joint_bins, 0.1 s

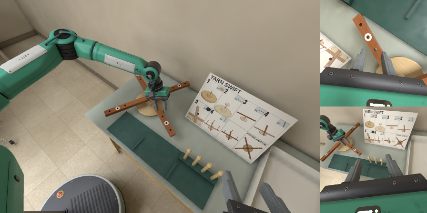R joints 70 37 -20 104 -104 98 3, 638 -228 492, 54 54 -64, 71 -70 0, 56. L joints 92 39 -103 81 -70 63 -99, 696 184 150, 5 -38 -92, -70 64 -30, 36. Torso joints 608. Base. Camera 477 -186 779, 29 50 -82, 89 -46 4

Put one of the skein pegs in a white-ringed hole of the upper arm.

130 128 128 127 128 129 128 129 132 128 122 135 128 113 157 83 125 128 128 128
